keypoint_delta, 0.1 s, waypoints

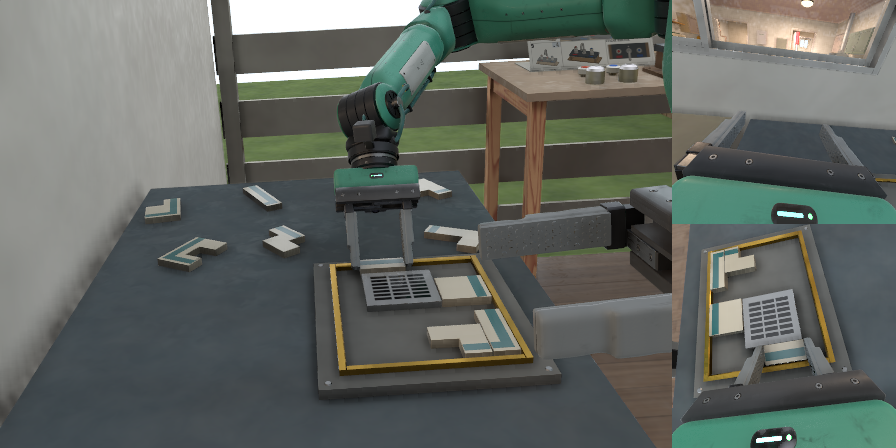R 42 381 846, 2 79 -61, -100 0 -4, 57. L 88 158 320, -100 7 -1, -1 7 100, 110. Base. Camera 414, -2 36 93, 100 5 0

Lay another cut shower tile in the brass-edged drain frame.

R501504500488500500510500501 L500500500500500501500500501 B500500500
